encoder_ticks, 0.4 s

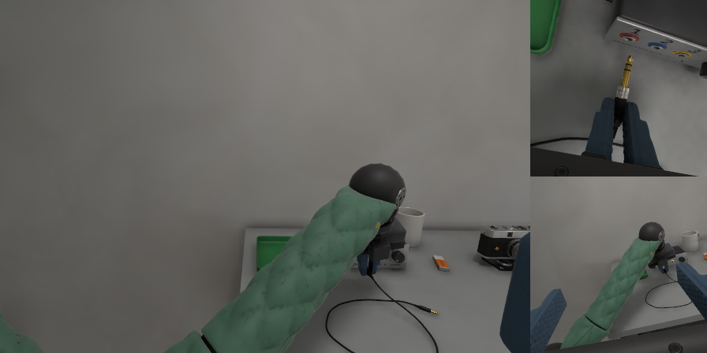R joints 53 36 -35 104 122 -57 138, 781 -66 328, 0 100 -7, 100 0 -5, 110. L joints 51 -17 35 86 126 98 -128, 918 426 48, 17 36 -92, 98 0 19, 10. Torso joints 581. Camera 675 -92 356, 4 98 -22, 100 -3 3
2652,2463,1653,3231,3433,1401,3615,110,2633,1852,2450,3025,3487,3159,590,10,581

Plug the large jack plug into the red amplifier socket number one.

2652,2463,1653,3231,3433,1401,3615,110,2632,1862,2456,3031,3492,3159,577,0,581
